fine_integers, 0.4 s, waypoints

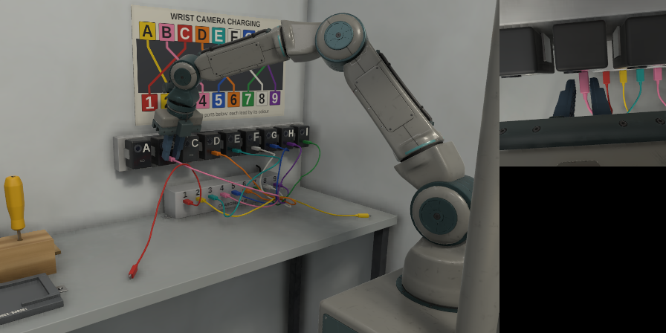R 670 250 185, 40 1 -92, 3 -100 0, 19. Camera -347 766 401, 78 -59 -21, -60 -80 2
67048,25020,18483,-30679,-414,-6345,1869

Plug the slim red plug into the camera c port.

64508,25351,22095,-30251,-2774,-6274,2168
